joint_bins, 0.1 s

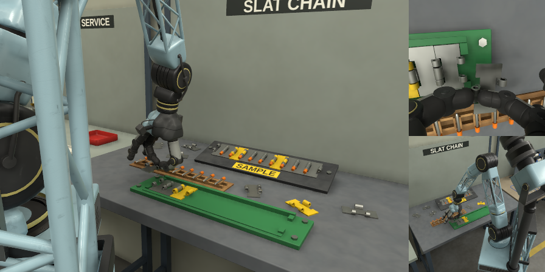R joints 50 22 17 129 11 26 -84, 503 -245 64, 17 12 -98, 75 62 21, 4, tips 0 -16 159, 30 96 176, 0 11 161, -30 96 176. Torso joints 505. Camera -375 -205 394, 95 -19 -26, -19 -98 2

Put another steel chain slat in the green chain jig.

141 127 130 130 128 130 114 0 128 128 128 128 128 128 128 128 128 128 128 128 128
